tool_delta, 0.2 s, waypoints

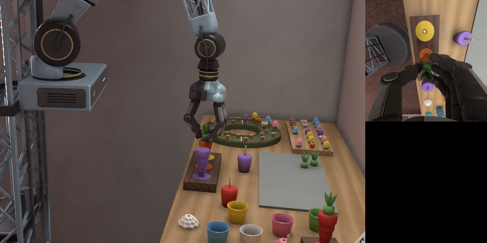R 90 491 1495, 0 100 0, 97 0 -24, 21, tips 0 -21 176, 30 15 177, 0 22 179, -30 15 177. Base. Camera 636, 1 29 96, 100 -3 0

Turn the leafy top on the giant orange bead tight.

R500501500500500557485t500507497i500501500m500491498r500501500 B500500500
